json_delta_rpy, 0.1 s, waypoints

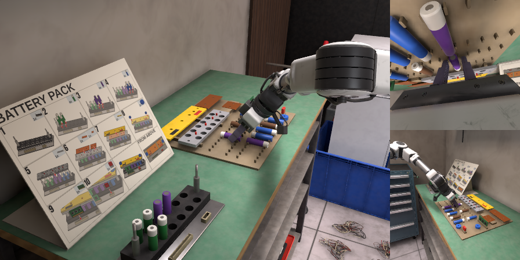R 761 -68 25, 59 -6 -81, 10 100 0, 31. Base. Camera 503 918 557, 33 -83 -45, -93 -37 0

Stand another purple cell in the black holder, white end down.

{"arm": {"position": {"x": 0.1, "y": 0.0, "z": 0.8}, "rotation": {"roll": -0.1, "pitch": 0.4, "yaw": 0.0}, "grip": 0.08}, "base": {"forward": -0.4, "left": -0.3, "turn_left": 0.0}}
